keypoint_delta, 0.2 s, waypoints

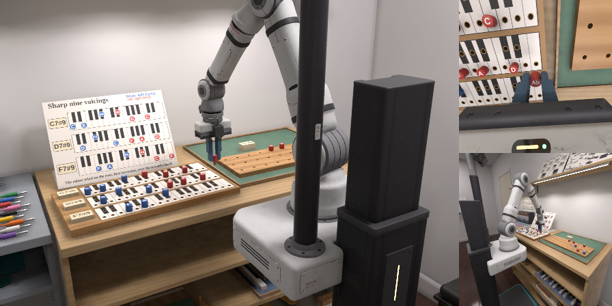R -60 490 1382, 1 100 -1, 87 -1 49, 17. Base. Camera 586, -1 33 94, 100 2 0

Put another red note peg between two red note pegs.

R468501459514500509484501492 B500500500
